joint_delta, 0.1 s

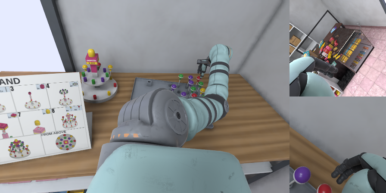R joints -44 38 100 60 70 -84 16, -254 -789 116, 0 0 -100, -6 -100 0, 34, tips 12 16 105, 20 63 106, 5 62 106. L joints 106 93 -55 112 135 -113 84, 414 292 457, 1 0 -100, -100 0 -1, 81, tips 13 10 103, 18 -89 104, 3 -90 105. Torso joints 281. Base. Head -85 44. Camera 41 -83 564, 1 -72 -69, -99 -9 8

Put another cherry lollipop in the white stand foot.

R514494510500486501488499t500501500i500500500m500500500 L501500500499501499500500 B500500500
